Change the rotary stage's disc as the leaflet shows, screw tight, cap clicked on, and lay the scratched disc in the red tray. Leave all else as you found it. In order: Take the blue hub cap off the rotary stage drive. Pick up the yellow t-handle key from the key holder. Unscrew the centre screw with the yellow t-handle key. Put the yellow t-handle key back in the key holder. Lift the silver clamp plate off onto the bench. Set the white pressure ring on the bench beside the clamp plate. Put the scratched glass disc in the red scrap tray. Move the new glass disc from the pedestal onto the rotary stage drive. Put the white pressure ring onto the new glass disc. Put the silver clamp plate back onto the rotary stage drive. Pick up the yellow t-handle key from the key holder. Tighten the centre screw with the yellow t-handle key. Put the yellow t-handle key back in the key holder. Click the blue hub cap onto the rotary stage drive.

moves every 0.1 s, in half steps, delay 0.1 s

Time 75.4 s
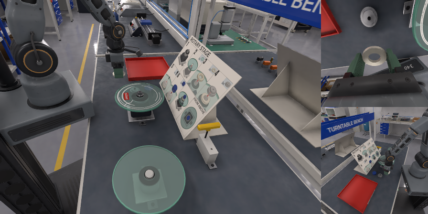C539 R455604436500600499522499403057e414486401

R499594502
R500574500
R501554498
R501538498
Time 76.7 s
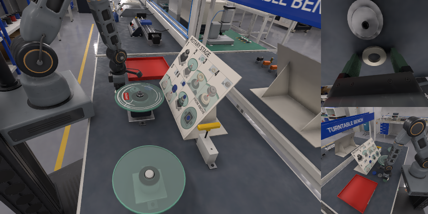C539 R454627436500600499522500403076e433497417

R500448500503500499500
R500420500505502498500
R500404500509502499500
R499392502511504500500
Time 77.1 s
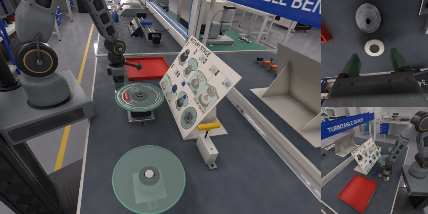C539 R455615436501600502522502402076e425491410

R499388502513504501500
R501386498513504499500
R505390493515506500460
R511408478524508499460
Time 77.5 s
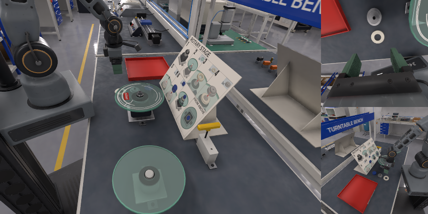C539 R455591436502599512519512402076e407484394

R518432460531510497460
R524464447536510497460
R526488441538512498465
R527502438536512497500
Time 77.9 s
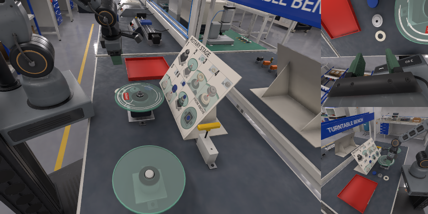C539 R458579427505594535513534407049e391484385

R528502436536512497500
R528502436536512497500
R526502435536512497500
R522502435536512497500
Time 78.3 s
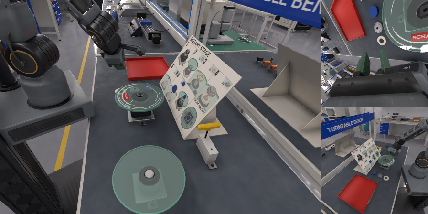C539 R464579414511580558505558419028e393484388

R517500436536512495500
R515500435538512496500
R514500434538512498500
R512500434536510497500
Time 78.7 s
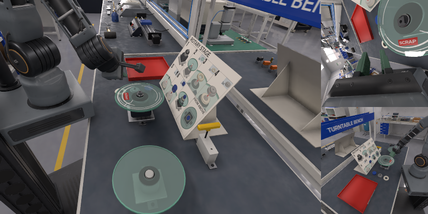C539 R468578400520561577501578438028e405484385

R508498432536510497500
R507498434538512498500
R507500434538512498500
R507504434538510498500
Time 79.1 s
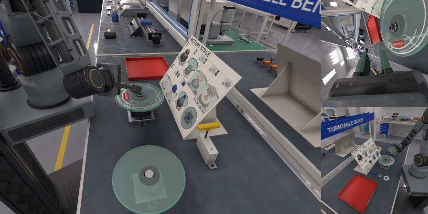C539 R470578385529537588499592461028e418487373

R507510436538510498500
R506538447536510497500
R507570462531510497500
R505592478525508497500
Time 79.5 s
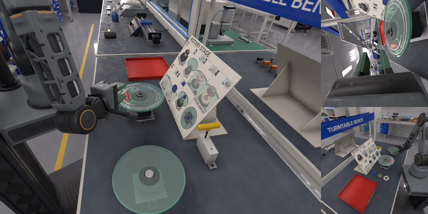C539 R471583372536512592499599487028e429497355

R501596492518506499500
R500578500511504500500
R501556503506502500500
R499530502
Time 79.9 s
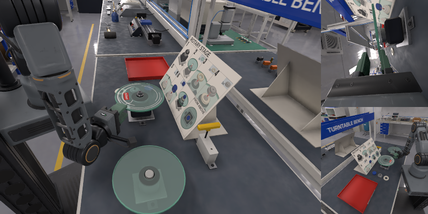C539 R472601370540500592500600499028e440516339

hold
R500500500
hold
R503500503
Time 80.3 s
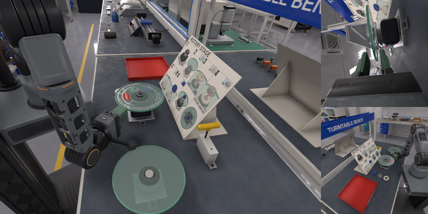C539 R472603371540500592500600500028e441520337

R508498518
R514498534
R518498542
R518498540
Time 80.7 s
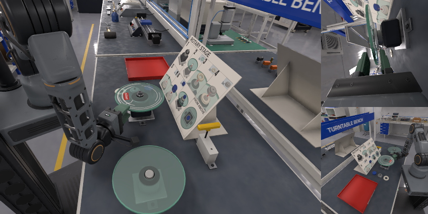C539 R474603375540500592500600500028e444519339

R517498537
R514500534500502500500
R507500520
R501500507
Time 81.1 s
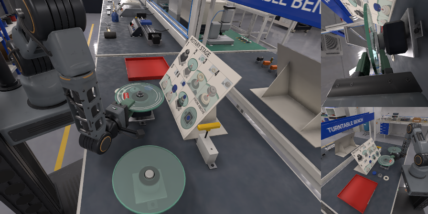C539 R477603383541500591500600500028e448519344

hold
R501500498500500500472
hold
R500500500
hold
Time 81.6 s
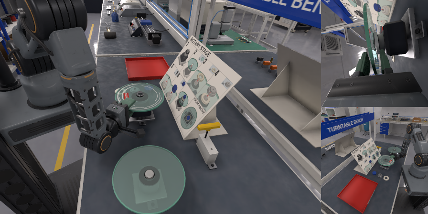C539 R477603383541500591500600500026e448519345

hold
hold
hold
hold
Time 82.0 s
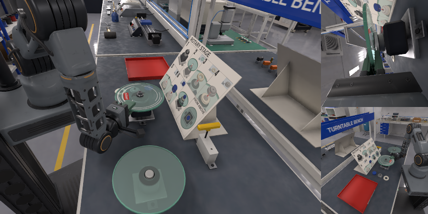C539 R477603383541500591500600500006e448519345

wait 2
R500488500
R500474500
R499464502
R500460500
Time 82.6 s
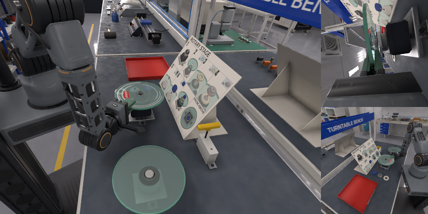C539 R477600383541502591499600498006e447516346

R500450500
R500438504
R502426522503496499500
R504422545501494498500
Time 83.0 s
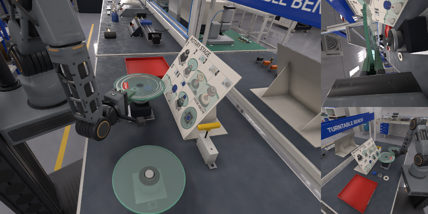C539 R478589384541502591499600498006e442507351

R506444576498490499500
R507472600496486499500
R511492612494484500500
R511498612494484500500
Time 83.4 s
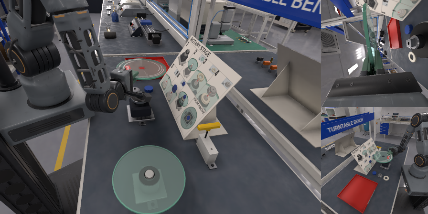C539 R479579401533505594499600495006e437497366

R509498611494484500500
R509500611496486500500
R511500612496486500500
R511500612494484500500
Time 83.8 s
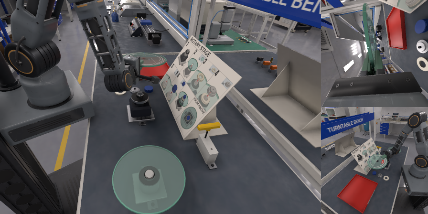C539 R481579426523511597499599489006e439495380

R512498610494484498500
R509498611496486500500
R510500610496486500500
R512498610494484500500
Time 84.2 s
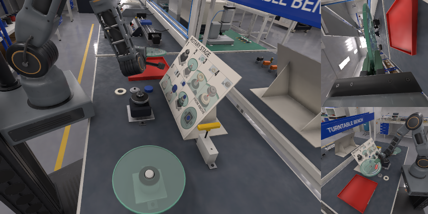C539 R484579450512517598500598483006e440495393

R512498610494484500500
R513500613496486500500
R511504612496486500500
R512510608494484500500
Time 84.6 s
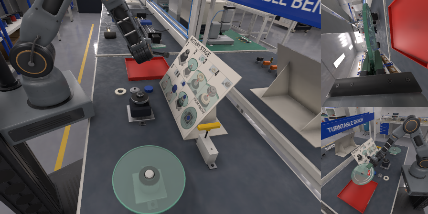C539 R486580474501523597502597477006e441498404

R510532597492482499500
R509558584491480501500
R507582557491480501500
R503590529493484501500
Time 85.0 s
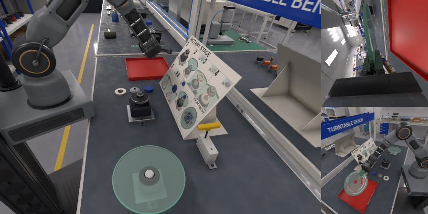C539 R488588493486531594505595470006e447506416

R501580509496488500500
R499558502498492499500
R501528498500496500500
hold
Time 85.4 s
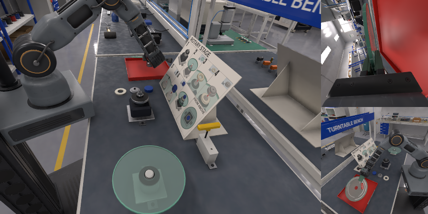C539 R488604496479535591508594466006e454518422

hold
hold
R501510498
R501522498504500501500
R501528498
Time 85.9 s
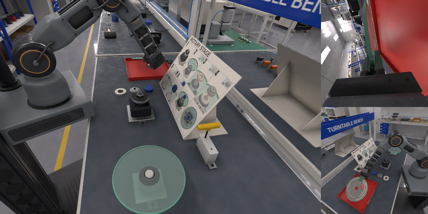C539 R488606495478535591508594466006e455519423

R500528500
R499524497
R498522499500500500510
R500512500504500500500
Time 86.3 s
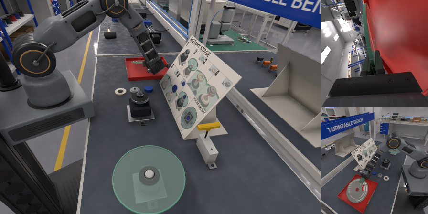C539 R488612495478535591508594466006e458524424

R500504500506500500518
R501500498502500501500
R501498498496500500523
R500500496488500497500
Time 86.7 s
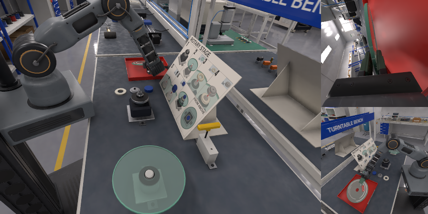C539 R488613495478533592508594468018e458526424

R500504494481500494511
R501506492474500494500
R502510490473500493500
R504512491473500493500
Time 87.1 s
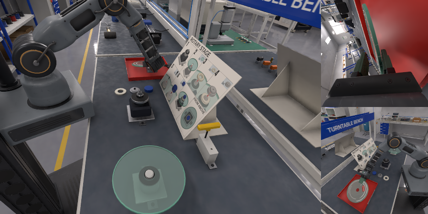C539 R488614494480547586511588454034e456522424

R502514490471500492500
R503514488471500492500
R502514486470500494503
R503514486470500494500
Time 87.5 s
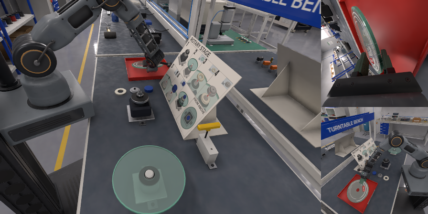C539 R488617492482565574515576437034e454519425

R504514489471500492500
R504514491473500491500
R504512491477500493500
R502508490480500496500
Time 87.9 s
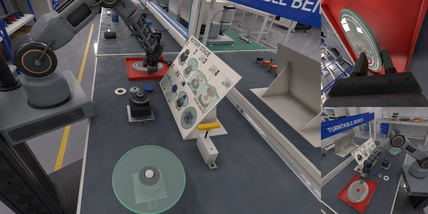C539 R489621489486579559519561423037e451517426

R500504494484500498500
R500502496488500497500
R501504496493500497500
R501502496496500499500
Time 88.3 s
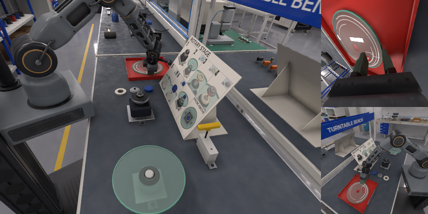C539 R489622488488585551520552417037e450517427

R501502496496500499500
R500498496
R500494496
R502490494
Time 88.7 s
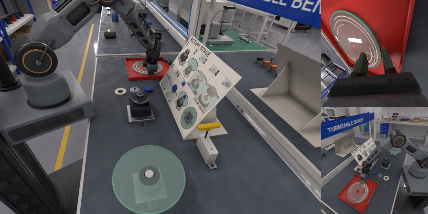C539 R489622487489587549521550416037e450516427

R502490494
R500490494
R500490494
R501492496
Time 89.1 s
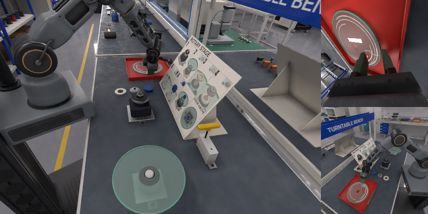C539 R490620486489587549520550416037e449515426

hold
R500500500
hold
R499496497
R500476494
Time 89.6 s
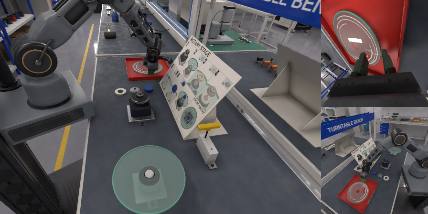C539 R490619486489587549520550416037e449514426

R502452486502502501500
R498430467505506498500
R493420448509512495500
R487422430514518493500
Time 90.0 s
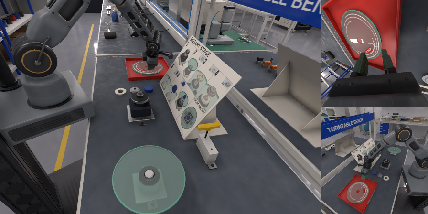C539 R490608481491585551518552417037e445508421

R481432419518522492500
R480440410521524491500
R482446404521526491500
R488456400519526490500
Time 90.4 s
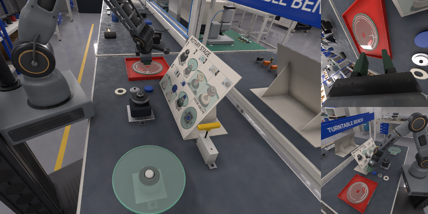C539 R486593463506578563508562422037e433494407

R494466396519524490500
R502476393519522490500
R510482390516522492500
R516490390516520493500
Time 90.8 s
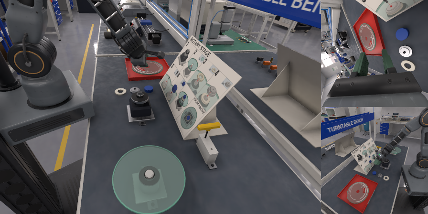C539 R485586441523567570500572431037e422487394

R522496388516520493500
R523500389514520493500
R522500388514520493500
R517500388516518493500
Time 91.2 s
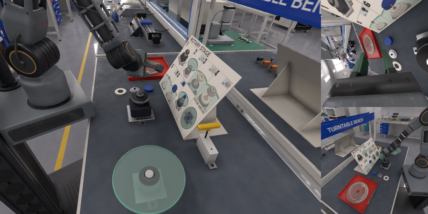C539 R489585417537557573495580440037e421487386

R513502387516518492491
R509504387515520491500
R503504387514520493500
R496506386516520493500
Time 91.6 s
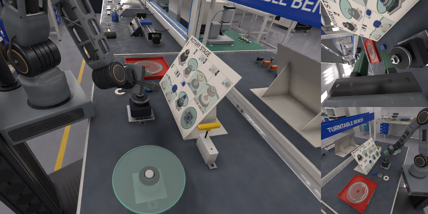C539 R491585393551546573492586450036e426489377

R492508387516520492500
R487510387516522492500
R481512387516522492500
R476514389516520492500
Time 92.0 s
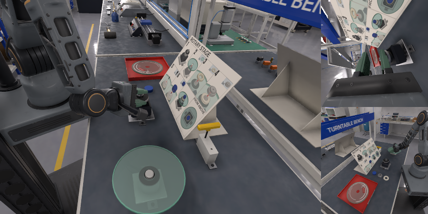C539 R489586369564534569491592462028e428493363

R473514390516520493500
R471514389516520493500
R469516390516520492500
R469516390516520492500
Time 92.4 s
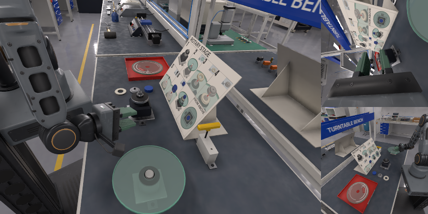C539 R483589346575523562492596475028e426500348

R469516390516520492500
R470514388516520492500
R470518388516522492500
R471532396517522494500
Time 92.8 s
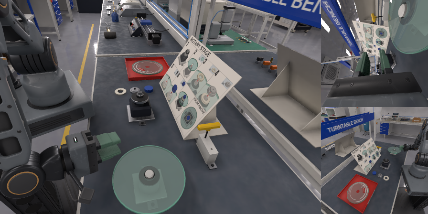C539 R476592322585511552495599487028e421509334

R475548408516520493500
R481566434514516493500
R492578462510514496500
R498572484505508498500
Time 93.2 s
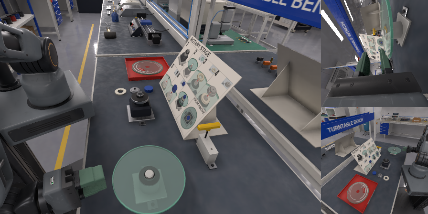C539 R471603306591501541500600499028e416523322

R500552496
R500528500
hold
hold
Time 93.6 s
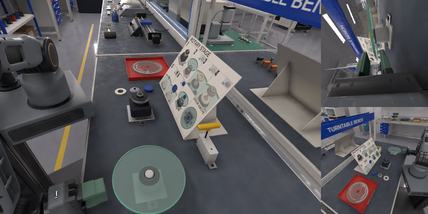C539 R471612305592500540500600500028e417534317

hold
R517500507
R534498516
R544498520
R541498516
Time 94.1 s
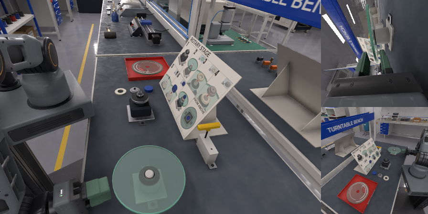C539 R474612306592500539500600500028e419533318

R537500515
R533500515
R520500510
hold
